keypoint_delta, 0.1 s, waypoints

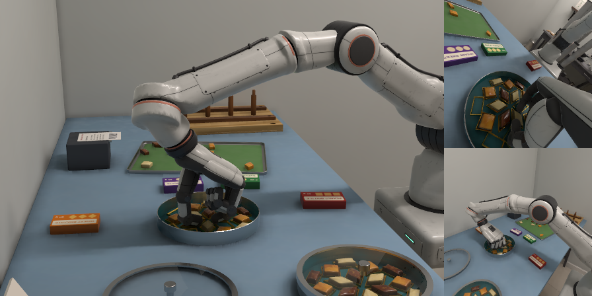R -29 516 1122, -7 100 -3, 88 8 46, 10, tips 24 43 155, 26 86 157, 9 63 92, -15 59 82, -31 58 74. Base. Camera 526, 0 30 96, 100 0 0

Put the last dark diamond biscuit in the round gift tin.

R500480500496500498504500502t500498499i499505500m500499510r500498509l501497508 B501500501
